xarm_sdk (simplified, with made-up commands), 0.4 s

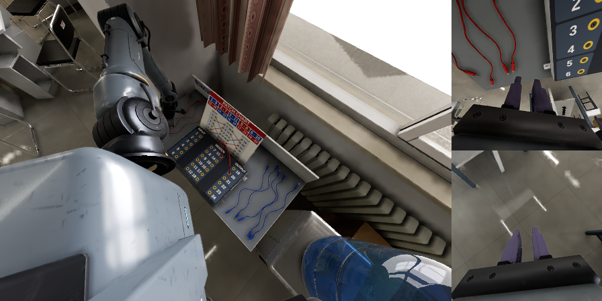R -278 33 820, -51 5 -86, -1 100 7, 24. L -40 598 922, -34 -10 -94, 4 -100 9, 24. Base. Head 74 69. Camera 175 54 1745, 10 35 -93, 96 -27 0
right.set_servo_cartesian([-278.1, 33.3, 820.3, 175.4, -30.7, -176.8])
right.set_gripper_position(215)
left.set_servo_cartesian([-40.0, 598.0, 922.0, 174.6, 20.0, 0.7])
left.set_gripper_position(213)
base.move(0.0, 0.0, 0.0)
head.move(74.1, 68.7)

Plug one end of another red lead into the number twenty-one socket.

right.set_servo_cartesian([-278.2, 33.1, 820.2, 175.4, -30.7, -176.8])
left.set_servo_cartesian([-80.6, 632.2, 869.2, 179.9, 26.7, 8.3])
base.move(-0.2, -0.1, 0.0)
